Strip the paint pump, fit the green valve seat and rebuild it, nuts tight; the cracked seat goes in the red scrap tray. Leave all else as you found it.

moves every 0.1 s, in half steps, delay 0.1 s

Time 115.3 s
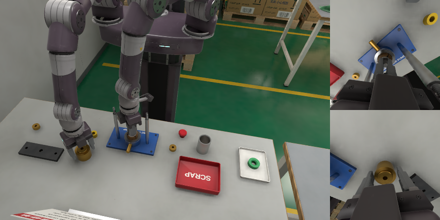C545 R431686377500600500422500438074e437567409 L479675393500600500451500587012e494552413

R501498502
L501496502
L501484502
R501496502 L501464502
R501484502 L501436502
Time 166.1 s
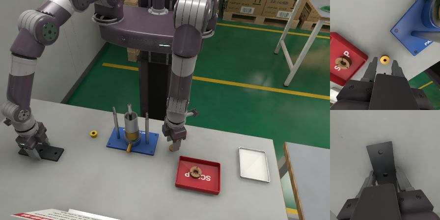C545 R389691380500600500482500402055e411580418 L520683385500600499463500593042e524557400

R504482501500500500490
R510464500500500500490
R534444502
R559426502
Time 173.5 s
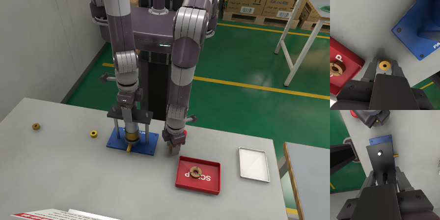C545 R478650394500600500481500402056e468531426 L521690385500600500463500593042e523564399

R500498502
hold
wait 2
R500500502500500500520 L500498502500500500460
L500498502500500498460
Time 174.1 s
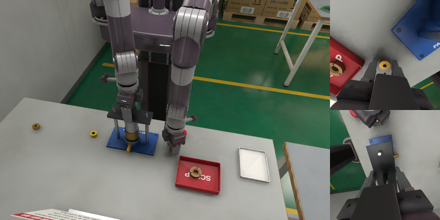C545 R478651394500600500481500402056e468532426 L521690385500600500463500593042e523564399

L500498502500500498460
R500496502 L500496502500500500490
R500482502 L500484502500500500490
R497464503 L500466502500500500490
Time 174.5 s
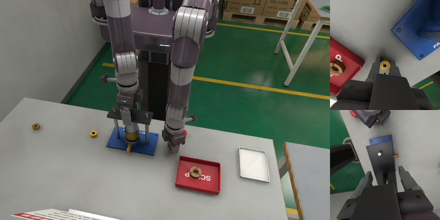C545 R478650394500600500481500402076e468531427 L521690385501600500463500593029e523563399

R482454506 L498436501
R461454509500498500500 L493412502500502500500
R429474513500496500500 L484400504500506500500
R404498515500494500466 L476396506500508500500
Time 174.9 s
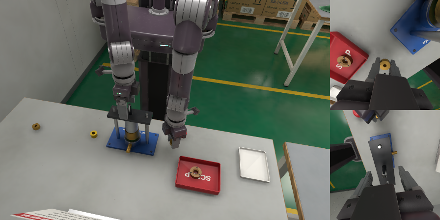C545 R474642395501600500481500402076e464525430 L520678385500600500463500593029e523552401

R391518516 L463398507502508500500
R391526516500496502500 L456402510502506500500
R395532517501494502500 L450404510502508500500
R395534515500494502500 L446406511502508500500
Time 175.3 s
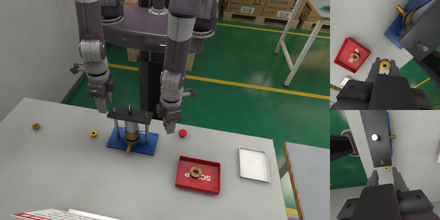C545 R452645398501600500485500401042e451525429 L513656386500600500468500595029e521534410

R397538516500494502500 L441410512502508500500
R397538516500494502500 L439414514502508500500
R397540516500494502500 L443428513500506500500
R397540516500494502500 L452450511500504500500
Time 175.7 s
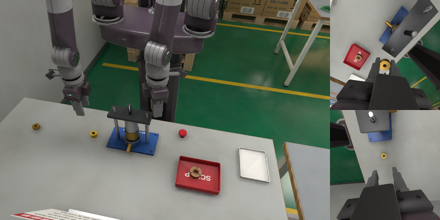C545 R427654402501600500490500400042e432532427 L500635389500600500474500597029e517518424

R397542516500494502500 L469486507
R399542516500494502500 L485516502
R401544517500494502500 L496528501
R400544514500494502500 L500522502
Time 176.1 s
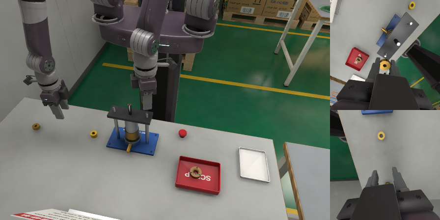C545 R405663405501600500495501400042e416542428 L494634390501600500476500597029e514520423

R402546515499494504500 L503512503
R403548517499494504500
R407550516500494502500
R417552512
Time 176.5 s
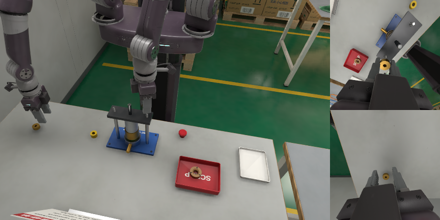C545 R387672408501600501499501400042e405551430 L494637390500600500476500597029e513521423

R442544508500498502500
R472534505
R491518502
hold
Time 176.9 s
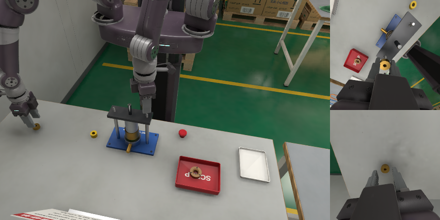C545 R374682410501600501501501400042e397563432 L493637390500600500476500597029e513521423

hold
hold
hold
hold
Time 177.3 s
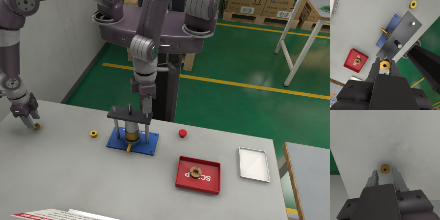C545 R373683410501600501501501400042e397563432 L493636390500600500476500597029e513521423

hold
R504498501 L504498501
hold
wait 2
R500506502498498501500 L505504503
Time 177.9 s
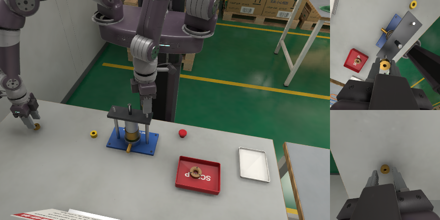C545 R374683410501600501501501400042e397563432 L494636390500600500476500597029e513521423

R497516503 L505512503
R499524504 L505520503
R501526502 L503524503
R502522500 L501522502
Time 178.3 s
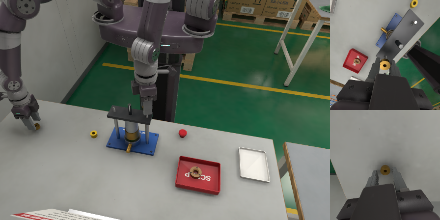C545 R373686410500600500502500400042e396567432 L494639390500600500476500597029e513522421

R502516500 L501516502
R502506500 L503508503
hold
hold
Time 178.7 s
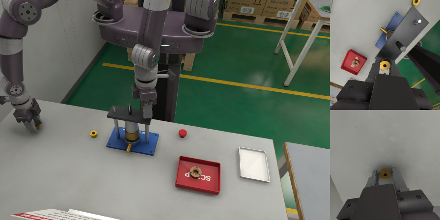C545 R373690410500600500502500400042e396570432 L494643390500600500476500597029e512525420

hold
hold
R501498502500502500460
R501498502500502500460
R501498502500500500470
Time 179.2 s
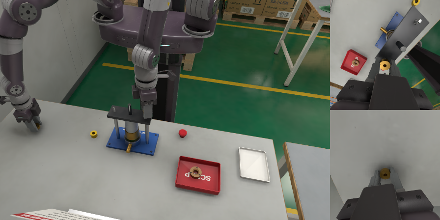C545 R373690410500600500501500400029e396570432 L494643390500600500476500597029e512525420

R501494502
R506482501
R513466499
R536448495500498500500
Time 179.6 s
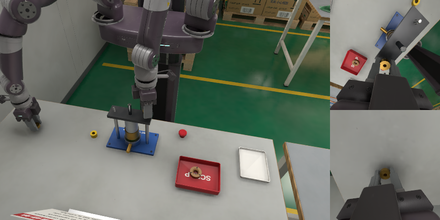C545 R374688410500600500501500400029e396569432 L494643390500600500476500597029e512525420

R564434493502496500500
R582430491502494500500
R591432491500494498500
R593436490500494498500
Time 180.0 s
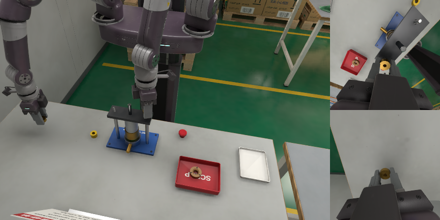C545 R390673408499600500505500400029e407551429 L494643390500600500476500597029e512525420

R591436490500494498500e560434484 L502498500500502500500e502500500
R594438488500492498500
R596438489500492498500
R597440489500494498500
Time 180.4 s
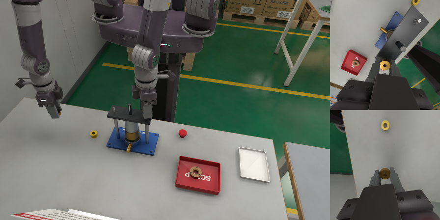C545 R406661405499600500510500400029e417540427 L494643390500600500476500597029e512525420

R597440489500494498500
R597440489500492498500
R597442489500492498500
R597442489500494498500
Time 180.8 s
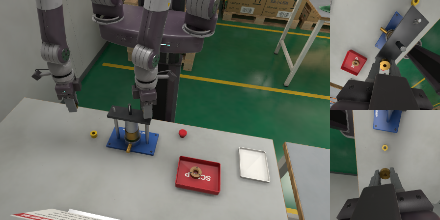C545 R427649402499600499515499401029e433528428 L494643390500600500476500597029e512525420

R598442487500494498500
R600444488502494499500
R599448489502494499500
R596454489500494498500
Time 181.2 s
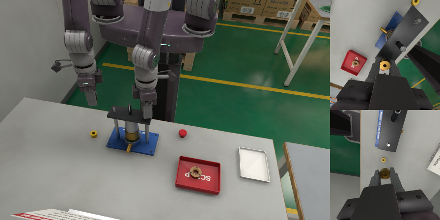C545 R447637399499600500519500402029e447519433 L494643390500600500476500597029e512525420

R585466490
R560492492500498498500
R532516497500498498500
R513526499
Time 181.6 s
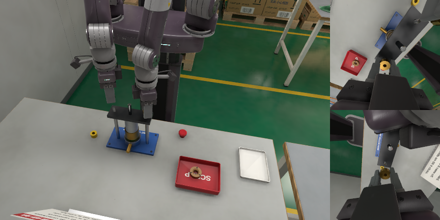C545 R462633397500600500522500402029e457517435 L494643390500600500476500597029e512525420

R504524501
hold
R501502502
hold
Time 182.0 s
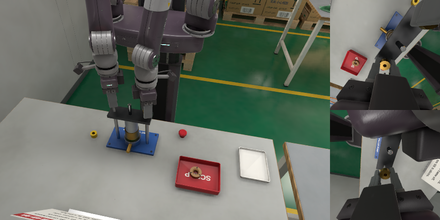C545 R463637397500600500522500402029e458520432 L494643390500600500477500597029e512525420

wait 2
R500504502
R497510503
R500518502
R502522500
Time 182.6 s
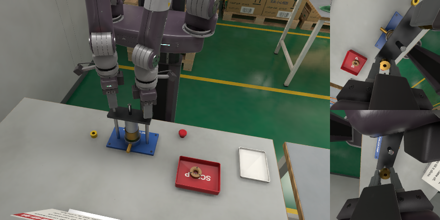C545 R462639397500600500522500402029e458521432 L494643390500600500477500597029e512525420

R501520502
R500516502
R500508502
hold
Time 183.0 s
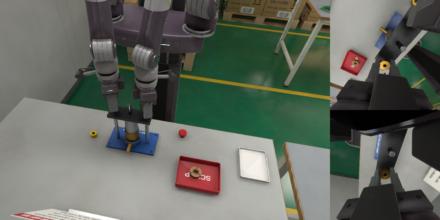C545 R462643397500600500522500402029e458524429 L494643390500600500476500597029e512525420

hold
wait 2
R502502500 L502504500
R502508500 L502508500
R501510502 L502510500500498500500
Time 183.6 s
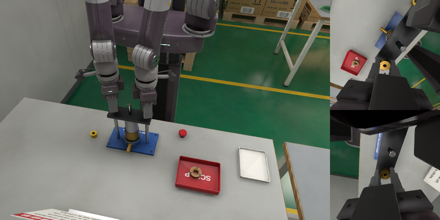C545 R462644397500600500522500402029e458525428 L494644390500600500476500597029e511526419

R501508502500504500500 L502508500500502500500
R502504500500524500500 L502504500498524500500
R502502500500544502500 L502500500498544501500
R502502500500554502500 L502500500500554502500
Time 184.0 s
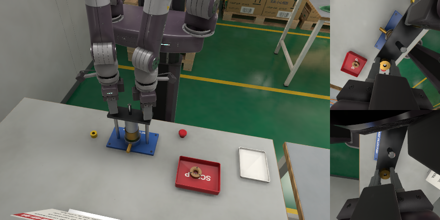C545 R462646397500600500510500401029e458526428 L494645390500600500488500599029e511527419

R502502500500552500511 L502500500500552500511
R502502500500532500500 L502500500498532500500
R502502500500512500500 L502500500498512500500
L501498502500502500500
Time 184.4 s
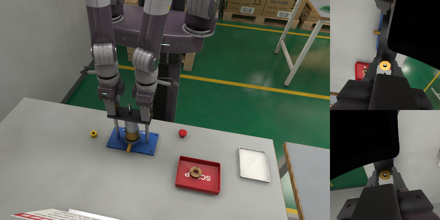C545 R462646397500600500481500402040e458526428 L494646390500600500517500599040e511527419

hold
hold
R500498502
hold
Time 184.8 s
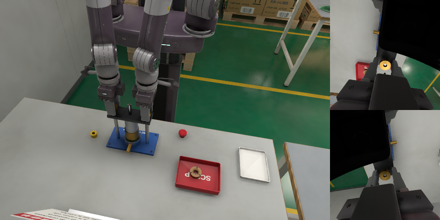C545 R463646397500600500480500402040e458526428 L494646390500600500518500598040e511527419

R502502499 L502500499
R513502491 L515498491
R525500481 L525498481
R528498478 L529498476
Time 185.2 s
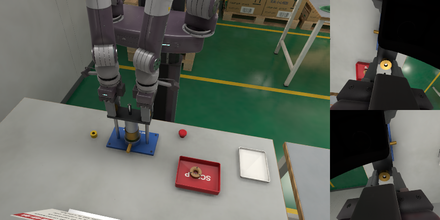C545 R463647396500600500481500402040e459527427 L495646389500600500518500598040e512527418

R524496471 L521498472
R512496462 L508498461
R496498456 L494500459
R479500468 L479500468
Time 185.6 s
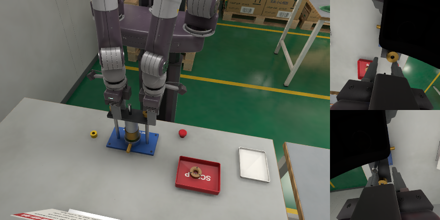C545 R468647391500600500480500402040e462529425 L500646384500600501518499598040e515528415

R471500483 L471500483
R469496501 L467496498
R465496510 L467496510
R464498514 L466498512
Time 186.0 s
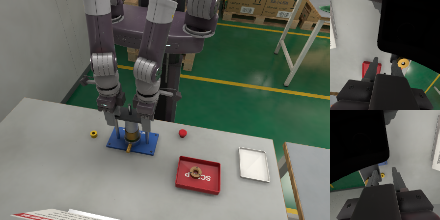C545 R463647386500600500480500402040e458530423 L495646379500600500518499598040e513530414

R464498514 L466498514
R470498519 L470498519
R477498527 L478498530
R488498538 L490498539
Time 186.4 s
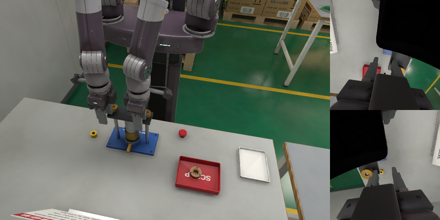C545 R456647388500600499480499402039e453528425 L488646381500600500518500598039e508530416

R504500544 L505498545
R521500538 L522498536
R533498525 L535500523
R542498506 L544500507
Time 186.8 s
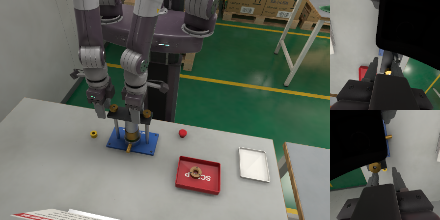C545 R456647396500600500481500402040e455527427 L487646389500600499517501598040e509528419

R543498492 L545500493
R540498487 L540500487
R536498486 L534498488
R530498481 L528498480
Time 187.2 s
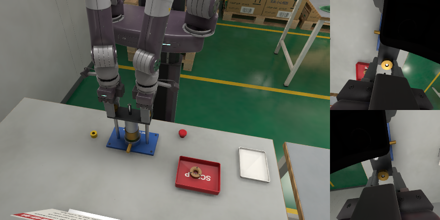C545 R463647396499600501481501402041e459528426 L496646389500600501517499598041e512528417

R523498473 L521498472
R512498460 L510498461
R499498454 L496500458
R480498464 L480500466
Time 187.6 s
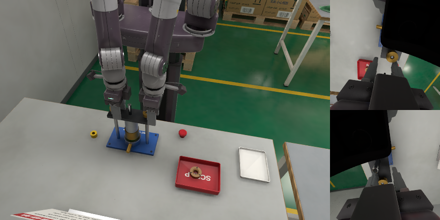C545 R468647390500600500480500402040e461530424 L500646383500600500518500598040e515529414

R471500483 L471500483
R467498500 L467496498
R467496510 L467496510
R466496512 L464496512
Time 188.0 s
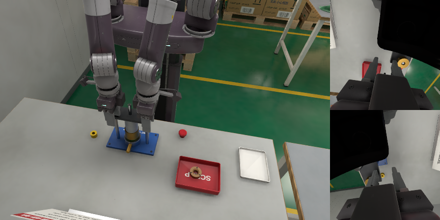C545 R463647386500600500480500402040e458531423 L495646379500600500518499598040e513531413

R466498514 L466498512
R470498519 L470498519
R477500527 L479498528
R488500538 L492498539
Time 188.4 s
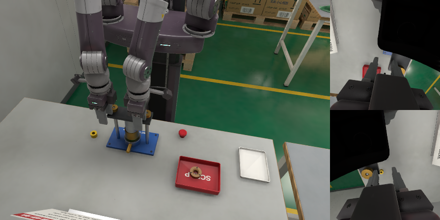C545 R456647388500600499480499402039e453529424 L487646381500600500518500598039e508531416

R503500546 L507498545
R521500538 L523498539
R531498524 L535498525
R541498508 L545498511
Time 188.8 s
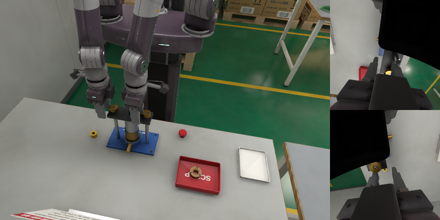C545 R455647395500600500481500402040e454527426 L487646388500600499517501598040e508529418

R544498498 L544500498
R528498495 L526500496
hold
hold
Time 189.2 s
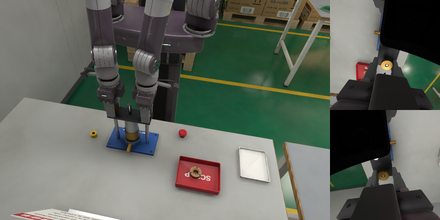C545 R463647396499600500481500402040e458527427 L495646389499600500517500598040e511528418

hold
L500498500
hold
R502498499 L502498499
R514498493 L514498495
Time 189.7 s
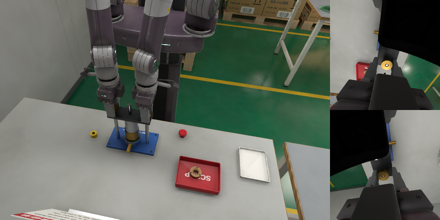C545 R462647396500600500481500402040e458527427 L494646389500600500518500598040e511528418

R528498488 L526498488
R530498479 L530498479
R526498471 L524498471
R514498460 L510500461
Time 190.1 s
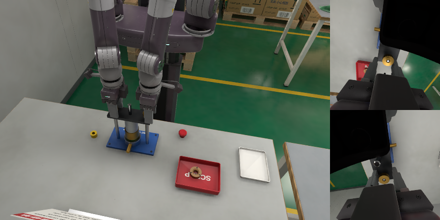C545 R467647395500600501480501402041e461529426 L499646387500600501518499598041e515528416

R497498454 L494500457
R480498464 L479500468
R471498483 L471498485
R469496501 L469496501
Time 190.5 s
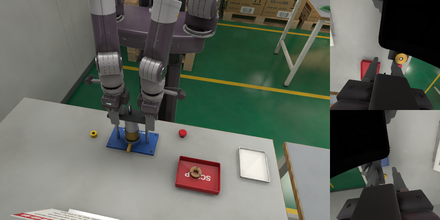C545 R466647386500600501480501402040e459531423 L498647379500600501518499598040e513530413

R467496510 L469496511
R466498512 L464498512
R464500514 L466498514
R468500521 L470498521
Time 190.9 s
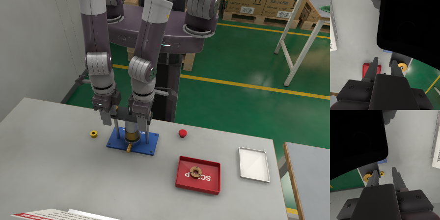C545 R459647387500600500480500402040e455530424 L491647380500600500518500598039e509531415

R476500529 L478498530
R490500539 L490498539
R504500544 L506498543
R521500542 L522498536
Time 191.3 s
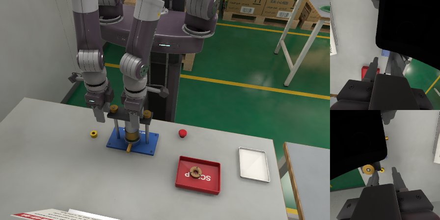C545 R454647390500600500480500402039e453528425 L486647384500600499518501598039e507530417

R533498535 L535498525
R541498518 L547498518
R542500504 L547498510
R525500498 L528500505
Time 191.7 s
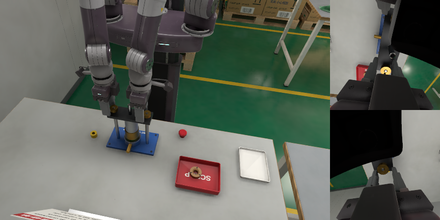C545 R461647398500600500481500402040e458527427 L493646390499600500517500598040e511528418

L507500504
R497498503
hold
hold
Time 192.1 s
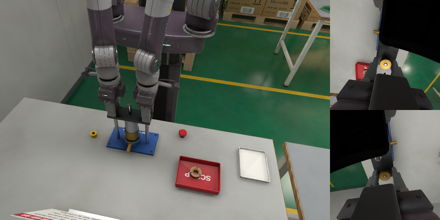C545 R463647397500600500481500402040e459527427 L495647390500600500518500598040e511527418

hold
R502498500500458500500 L501498502500476500500
R500500502500414500500 L501498502500456500500
R500500502500398500500 L500498502500468500500
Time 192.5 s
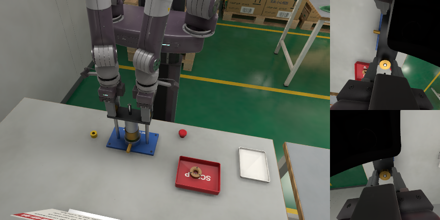C545 R463647397500600500502500400040e458527427 L495646390500600500506500600040e511527419

R500498502498398500500
R501498502498398500500
R501498502500404500500
R501498502500440500500
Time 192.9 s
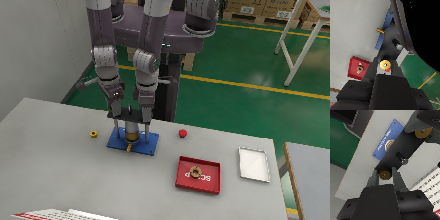C545 R462647397500600500564500423040e458527427 L494646390500600500497500600040e511527419

R500498502500478500500
hold
R500498502500502500460 L500498502500500500460
hold
